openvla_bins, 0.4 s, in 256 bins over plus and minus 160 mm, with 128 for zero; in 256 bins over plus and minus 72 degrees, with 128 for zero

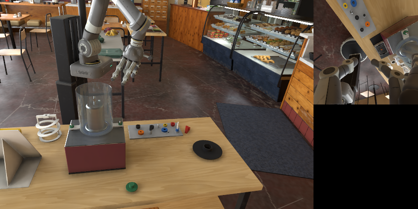R -143 -153 1214, -23 84 50, -40 39 -83, 36, tips 0 -34 176, 30 123 158, 0 25 177, -30 124 158. Base. Camera 787, 6 -88 -47

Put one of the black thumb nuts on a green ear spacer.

176 176 181 131 86 106 60 128 128 129 128 130 127 128 132 130 128 127 129 128 128 128
